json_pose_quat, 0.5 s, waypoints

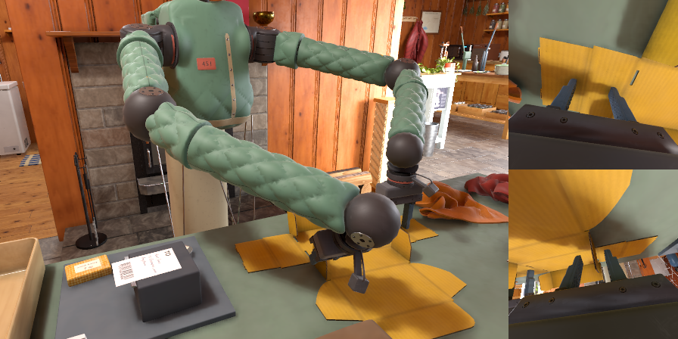R 883 -101 49, -65 15 -74, -22 -97 0, 40. L 828 187 15, 0 0 -100, -22 -97 0, 60. Base. Camera 1364 -546 470, -82 47 -33, 50 87 -1
{"right": {"position": [0.883, -0.101, 0.049], "rotation": [0.042, -0.927, 0.104, 0.357], "gripper": 0.040}, "left": {"position": [0.828, 0.187, 0.015], "rotation": [0.000, -0.994, 0.113, 0.000], "gripper": 0.060}, "base": [0.000, 0.000, 0.000]}

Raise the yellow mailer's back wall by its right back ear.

{"right": {"position": [0.882, -0.101, 0.035], "rotation": [0.041, -0.928, 0.105, 0.355], "gripper": 0.030}, "left": {"position": [0.827, 0.187, 0.001], "rotation": [0.001, -0.994, 0.112, 0.000]}}
